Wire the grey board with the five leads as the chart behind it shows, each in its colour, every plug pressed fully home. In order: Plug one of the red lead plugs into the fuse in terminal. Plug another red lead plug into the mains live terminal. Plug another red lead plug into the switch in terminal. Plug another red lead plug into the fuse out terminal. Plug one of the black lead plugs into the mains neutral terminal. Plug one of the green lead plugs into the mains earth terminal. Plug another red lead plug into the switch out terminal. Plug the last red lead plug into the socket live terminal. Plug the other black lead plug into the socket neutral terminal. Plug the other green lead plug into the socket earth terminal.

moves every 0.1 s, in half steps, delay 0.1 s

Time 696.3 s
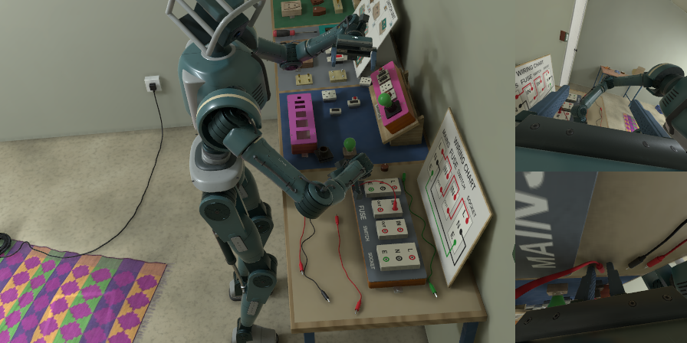C542 R528868643464576554416500445020e509802553 L547768660486507401402487513110e500808743

hold
hold
R497504500500500500479
R497502500
hold
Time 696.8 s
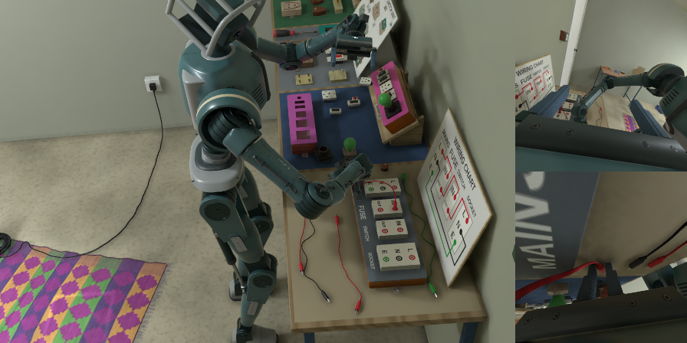C542 R528868643465576555416501445017e508802553 L547768660486507401402487513110e500808743

hold
R497502500
hold
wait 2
R503480497499498499500
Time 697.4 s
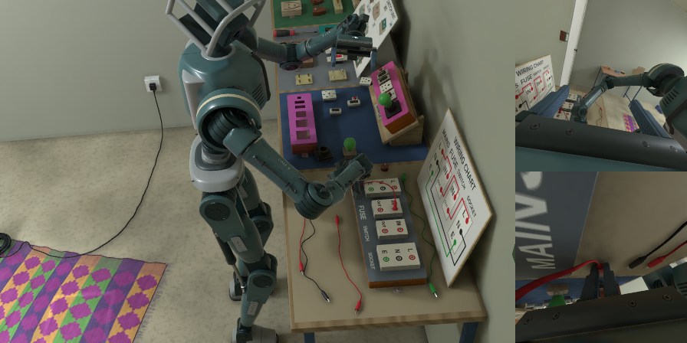C542 R528868643465576555416501445009e508802553 L547768660486507401402487513110e500808743

R510458493496498493500
R528444486487494474500
R542442478478488458500
R554446473473486452500
